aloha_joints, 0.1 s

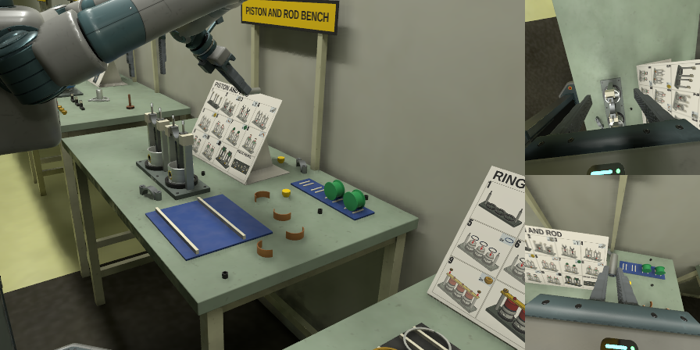R joints 117 18 -113 120 59 -73 -73, 657 -24 326, 70 5 -71, 6 -100 -1, 19. L joints 93 65 -73 117 100 -107 145, 505 374 328, -1 0 -100, 100 3 -1, 100. Torso joints 798. Base. Camera -20 -1185 604, 50 78 -38, 84 -54 1
[1.627, 1.137, -1.272, 2.034, 1.753, -1.869, 2.526, 0.78, 2.036, 0.320, -1.966, 2.087, 1.028, -1.277, -1.281, 0.15, 0.798, 0.000, 0.000, 0.000]

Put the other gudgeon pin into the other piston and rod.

[1.628, 1.144, -1.270, 2.040, 1.755, -1.868, 2.526, 0.78, 2.040, 0.316, -1.964, 2.092, 1.027, -1.284, -1.274, 0.00, 0.798, -0.024, 0.030, 0.001]
